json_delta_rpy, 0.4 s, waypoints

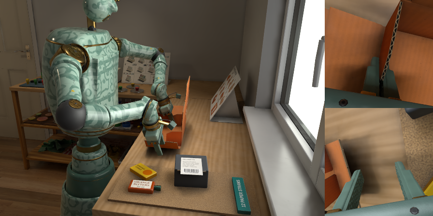R 411 -201 83, 19 35 -92, 1 -94 -35, 50. L 409 225 21, 41 1 -91, 2 -100 0, 2. Base. Camera 591 -1223 610, -16 93 -32, 99 17 1

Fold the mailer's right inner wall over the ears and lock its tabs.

{"right": {"position": {"x": 0.6, "y": 38.9, "z": -33.6}, "rotation": {"roll": 6.8, "pitch": 0.4, "yaw": 0.4}}, "left": {"position": {"x": -0.1, "y": 1.2, "z": -5.4}, "rotation": {"roll": 0.0, "pitch": -0.6, "yaw": 0.1}, "grip": 0.00}, "base": {"forward": 0.2, "left": 0.0, "turn_left": 0.0}}
